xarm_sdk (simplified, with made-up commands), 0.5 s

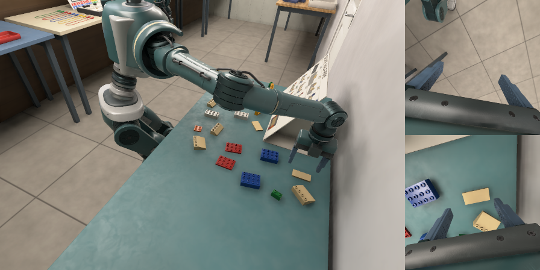R 403 -637 65, -1 1 -100, 65 -76 -1, 82. L 273 420 153, 0 0 -100, 0 100 0, 110. Base. Camera -164 -939 632, 36 66 -66, 90 -43 5
right.set_servo_cartesian([403.0, -636.9, 65.0, -179.3, 0.0, 40.5])
right.set_gripper_position(634)
left.set_servo_cartesian([273.0, 419.8, 153.2, -180.0, 0.0, -179.9])
left.set_gripper_position(850)
base.move(0.0, 0.0, 0.0)

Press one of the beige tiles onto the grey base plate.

right.set_servo_cartesian([412.4, -641.0, 37.4, -179.8, 0.0, 40.5])
left.set_servo_cartesian([272.9, 419.8, 153.2, -180.0, 0.0, -179.9])
base.move(-0.2, 0.1, 0.0)
